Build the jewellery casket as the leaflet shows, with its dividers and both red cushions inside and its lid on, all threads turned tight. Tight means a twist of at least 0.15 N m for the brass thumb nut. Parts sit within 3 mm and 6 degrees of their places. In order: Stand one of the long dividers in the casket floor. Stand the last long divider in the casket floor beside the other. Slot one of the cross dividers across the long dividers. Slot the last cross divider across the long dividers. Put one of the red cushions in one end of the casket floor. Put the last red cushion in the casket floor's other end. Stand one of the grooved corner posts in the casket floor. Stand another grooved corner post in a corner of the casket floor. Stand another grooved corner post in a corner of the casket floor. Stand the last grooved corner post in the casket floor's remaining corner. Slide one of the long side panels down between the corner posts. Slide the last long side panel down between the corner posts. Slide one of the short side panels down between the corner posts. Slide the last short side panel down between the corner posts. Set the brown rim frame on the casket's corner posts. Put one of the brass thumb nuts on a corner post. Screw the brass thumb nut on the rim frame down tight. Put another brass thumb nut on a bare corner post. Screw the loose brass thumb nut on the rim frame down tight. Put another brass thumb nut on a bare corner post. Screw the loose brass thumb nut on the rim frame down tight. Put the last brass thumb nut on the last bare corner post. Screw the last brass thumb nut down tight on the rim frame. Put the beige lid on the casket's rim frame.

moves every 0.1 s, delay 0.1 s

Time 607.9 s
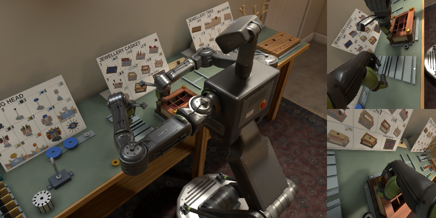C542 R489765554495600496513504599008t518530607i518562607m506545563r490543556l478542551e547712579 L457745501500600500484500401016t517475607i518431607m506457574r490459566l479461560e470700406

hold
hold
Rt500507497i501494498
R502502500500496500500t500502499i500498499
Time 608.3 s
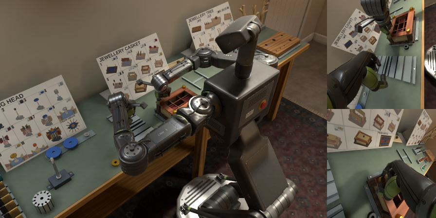C542 R489765554496600496518505598008t518530607i518562607m506545563r490543556l478542551e546712578 L457745501500600500484500401016t517475607i518431607m506457574r490459566l479461560e470700406

R502502500500485501500t500499500i500501500
R501502500501473502500t500496500i500503500
R501501501502459502500t499496501i500503500e517485524
R501500501502449502500t499497500
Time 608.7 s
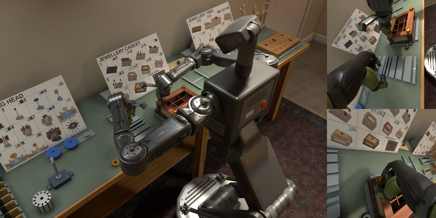C542 R489766554495600496481503598013t518527607i518565607m506545563r490543556l478542551e551709584 L457745501500600500484500401016t517475607i518431607m506457574r490459566l479461560e470700406

R501500500502445502500t499500500i499502500m500499503r500499502l500499501e530480533
R501500499503444503500m500499505l500500503
R501499499503444503500t500501499m500498507r500498506l500499504
R501499499502444503500m500499507r500499504l501497504e535485525
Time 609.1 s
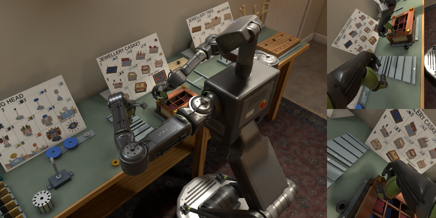C542 R489766554496600496415499553013t517527607i517566607m506544568r490542559l478541554e565703598 L457745501500600500484500401016t517475607i518431607m506457574r490459566l479461560e470700406

R501500499502445503500m500500506l501498504
R501500499502448503500r500498503l501499504e520476512 Le500500501
R501499500501458503500r500498503
R500498500500468503500m500500501r500499503e501475499
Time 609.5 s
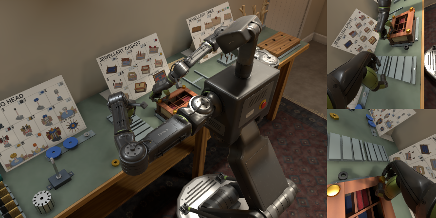C542 R489766554497600496402496482013t517527606i517567607m506543573r490540564l479539559e573694603 L457745501500600500484500401016t517475607i518431607m506457574r490459566l479461560e471700406

R500499500501474502500l500500501
R499499501501476502500r500501501
R500500501501475502500r500501501e505520504
R501501501501472502500e505541504
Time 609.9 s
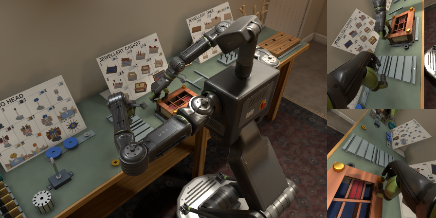C542 R488766554496600496416494447013t518527606i517567607m506543574r490540565l479539560e573694603 L457745501500600500484500401016t517475607i518431607m506457574r490459566l479461560e471700406

R502502501502470501500e501548499
R502501500502469501500e494540493
R502501499502463502500
R502502499502455502500
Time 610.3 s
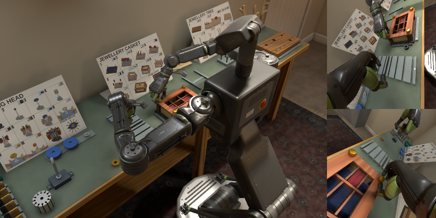C542 R489766554496600496451494413013t517527606i517567607m506543574r490540566l479539560e571711601 L457745501500600500484500401016t517475607i518431607m506457574r490459566l479461560e471700406

R502502498503449502500
R502501498503446503500e456496467
R501500499503450503500
R501500500503460502500
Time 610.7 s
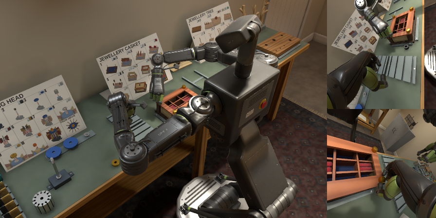C542 R489766553495600494524496403013t518527606i517567607m506543574r490540566l479539560e555712588 L456745501500600500484500401016t517475607i518431607m506457574r490459566l479461560e471700406

R502501500503474501500
R502501501502488500500
hold
hold
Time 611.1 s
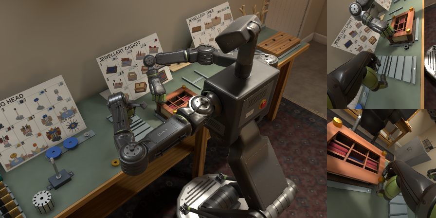C542 R489766554496600495547497412013t518527606i517567607m506543574r490540566l479539560e549711582 L457745501500600500484500401016t517475607i518431607m506457574r490459566l479461560e470700406

hold
hold
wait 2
R502500500t500505500i500496500
R501500500500504500500
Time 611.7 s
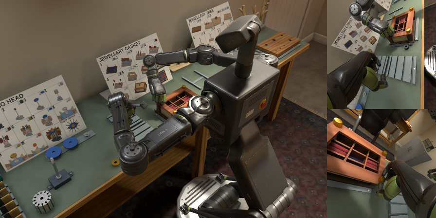C542 R489766554496600495546498411012t518528606i517566607m506543574r490540566l479539560e549711582 L457745501500600500484500401016t517475607i518431607m506457574r490459566l479461560e471700406

R501500500499518500500i501496500
R501500500498532499500t500498500i500500501e524502526
R501500500498538499500t500504498i501495498m500500499r500500499l500500499
R501500500498539499500t501511495i502489494m500500497r500500497l501500497
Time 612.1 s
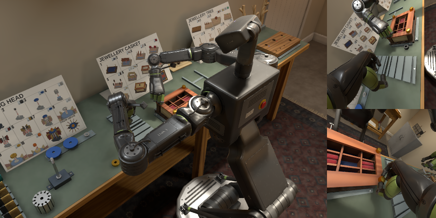C542 R489766554496600496508497400009t517530606i518564608m506543574r490540566l478539559e558712591 L457745501500600500484500401016t517475607i518431607m506457574r490459566l479461560e471700406

R501500501497539499500t502516492i503484491e530499524
R500500501497539499500m500500497r500500497l501501497
R500499500498535499500t502514493i502485492m500500497r500500497l501501497
R501499500498530499500t502513494i502486493m500500497
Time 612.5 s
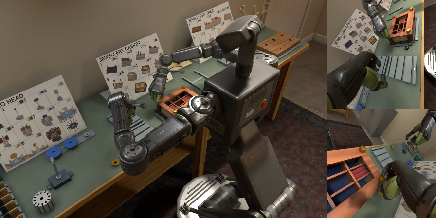C542 R489766554496600496454495411007t517531606i518563608m506543570r490540562l479540556e571712600 L457745501500600500484500401016t517475607i518431607m506457574r490459566l479461560e471700406

R500499501498528499500t501509497i502491496m500500497r500500497l500500498e513484510
R500500501498528499500t501507497i501493497m500500497l500500498
R500500501498528500500t501508496i501492496m500500497r500501497l500500498
R500500500498527500500t501510495i501490495m500500497l500501498
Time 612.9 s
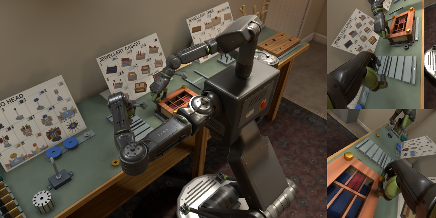C542 R489766554496600496422494438007t518531606i518562608m506543566r491540558l479540553e575705604 L457745501500600500484500401016t517475607i518431607m506457574r490459566l479461560e471700406

R501500500498527499500t501512494i502489494
R501500500498527499500t501513493i502487493m500501498r499501499
R501500500498528499500t502515492i503486492l500501499
R501500500498528498500t502517491i503484491m500501499r499501499
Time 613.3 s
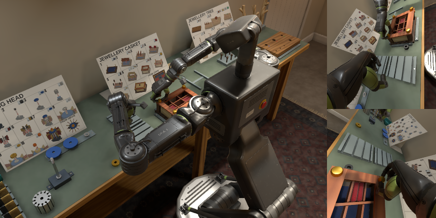C542 R489766554496600496404495474007t517531606i518562608m506544563r490542557l479541551e576700604 L457745501500600500484500401016t517475607i518431607m506457574r490459566l479461560e470700406

R501500500498528498500r500501499
R501500499498528499500
R501500499499528499500e488507493
R501500499499528499500
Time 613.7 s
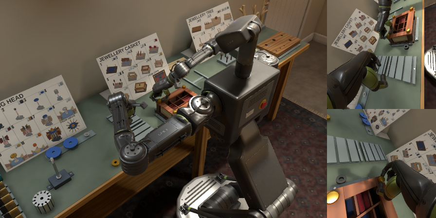C542 R489766554495600496401496515007t516531607i520562608m506545563r490542556l478542551e573705603 L457745501500600500484500401016t517475607i518431607m506457574r490459566l479461560e471700406

R501500499498528499500
R501501499498528498500e481504488
R501501499499528498500
R501501499499528498500
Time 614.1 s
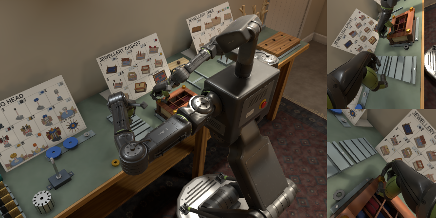C542 R489765554495600496416498554007t516531607i520562608m506545563r490542556l478542551e566708598 L457745501500600500484500401016t517475607i518431607m506457574r490459566l479461560e471700406

R501501499498528498500e479504484
R501501500498528498500
R501501500499528498500t505517490i501485491r500501500
R501501500499528497500
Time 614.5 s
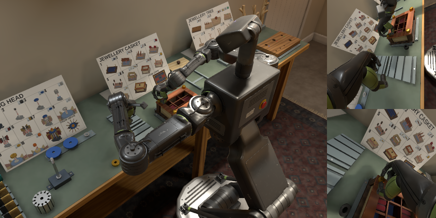C542 R489765554494600496444500583007t516531607i519562608m506545563r490543556l478542551e558711591 L457745501500600500484500401016t517475607i518431607m506457574r490459566l479461560e470700406

R501502500498528497500e481504481
R502502500498527498500
R502501500501493500500
hold
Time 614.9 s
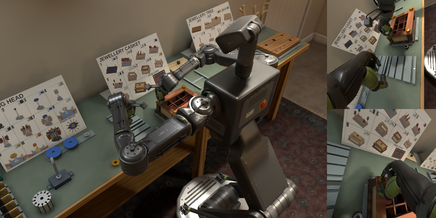C542 R488765554495600496463502593007t517531606i518562608m506545563r490543556l478542551e555712588 L457745501500600500484500401016t517475607i518431607m506457574r490459566l479461560e470700406

hold
hold
hold
R501501500499503500500
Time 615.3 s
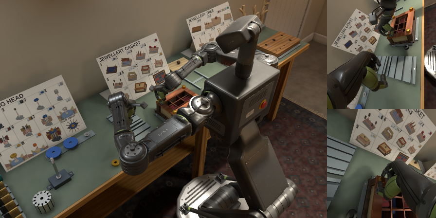C542 R489765554495600496457501590007t519531606i518562608m506545563r490543556l478542551e556712589 L457745501500600500484500401016t517475607i518431607m506457574r490459566l479461560e470700406

R501501500499506500500
R501501500499510499500
R501501500499512499500
R501501500499513499500
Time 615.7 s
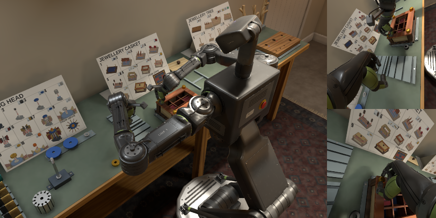C542 R488765554495600496471503596007t517531606i518562608m506545563r490543556l478542551e554713586 L457745501500600500484500401016t517475607i518431607m506457574r490459566l479461560e470700406

R502501501499513500500
R502501501500510500500
R502501501500507499500
R502501500500500500500
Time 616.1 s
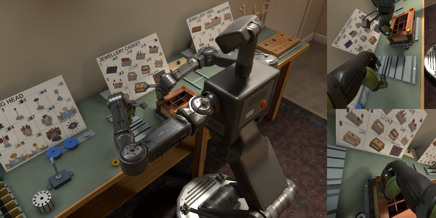C542 R488765554495600496482503598007t516531606i519562608m506545563r490543556l478542551e552715584 L457745501500600500484500401016t517475607i518431607m506457574r490459566l479461560e470700406

hold
hold
hold
hold
Rt505516492i502485491
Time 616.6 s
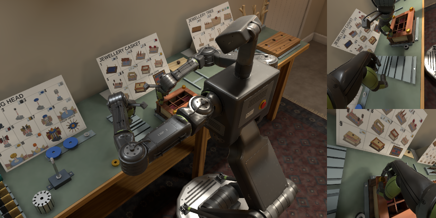C542 R488765554494600496480503598007t516531606i519562608m506545563r490543556l478542551e552714584 L457745501500600500484500401016t517475607i518431607m506457574r490459566l479461560e470700406

Rt503508496i501492496
Rt500499500i501500500
Rt500497501i501502500
Rt500495500i500505500
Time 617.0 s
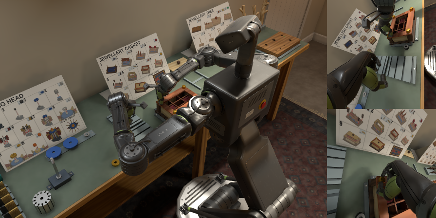C542 R488765554494600496480503598009t516530607i519563608m506545563r490543556l478542551e552714584 L457745501500600500484500401016t517475607i518431607m506457574r490459566l479461560e470700406

Rt500494502i499506500m500499503r500498502l500499502
R501500500t500496500m500499507r500498504l500499503
Rm500499508r500498507l501497504
Rt501500499m500500506l501499505
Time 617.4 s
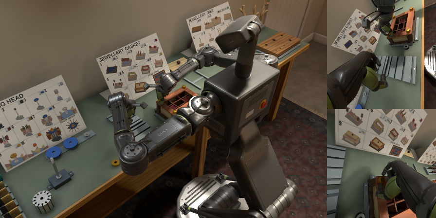C542 R489765554495600496480503598017t516525607i518569608m506543570r490541562l479539555e552715584 L457745501500600500484500401016t517475607i518431607m506457574r490459566l479461560e470700406

Ri500499499m500500505
Rr500500502l500500503
Rr500500502
Rr500500502l500500502
Rt500501500i500499500
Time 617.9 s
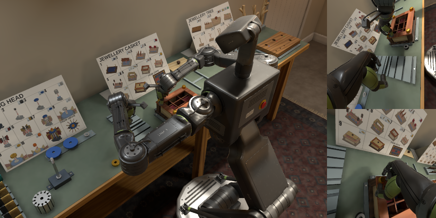C542 R489765554494600496480503598016t517525607i518568607m506543574r490541566l479539559e552714584 L457745501500600500484500401016t517475607i518431607m506457574r490459566l479461560e470700406

Rt500502499i500498500
R501501500500499500500t500505499i500496499m500500498r500500498l500500499
R501501500501491501500t500502500i500499500m500501500r500499500l501500500
R501500500501480501500m500500501
R501500501502467502500l500500501
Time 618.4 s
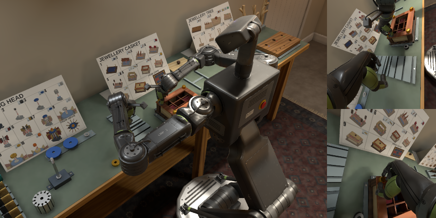C542 R488765554495600496466502594012t517528606i518566607m506544574r490540565l479539559e554714587 L457745501500600500484500401016t517475607i518431607m506457574r490459566l479461560e470700406

R501500501503456502500t500499500r500500501e526483528
R501500501503450502500i500501500
R501500500503449502500
R501500500502454503500e531489522
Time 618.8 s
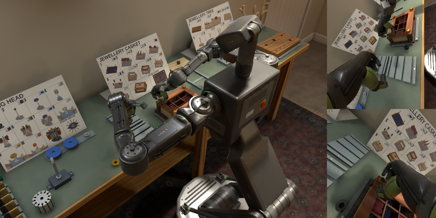C542 R488765554495600497414497550013t517527606i518567607m506543574r490540566l478539560e566708598 L457745501500600500484500401016t517475607i518431607m506457574r490459566l479461560e470700406

R501500500502463503500
R501499500501477502500
R501500500500490501500
hold
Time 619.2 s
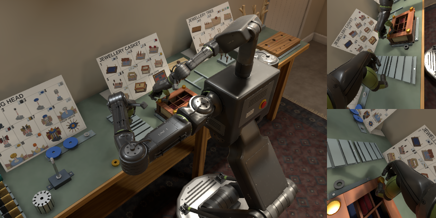C542 R488765554494600496401495515013t517527606i518567607m506543574r490540566l478539560e573706603 L457745501500600500484500401016t517475607i518431607m506457574r490459566l479461560e471700406

hold
hold
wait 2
R502503501t500505500i500495500
R503505501
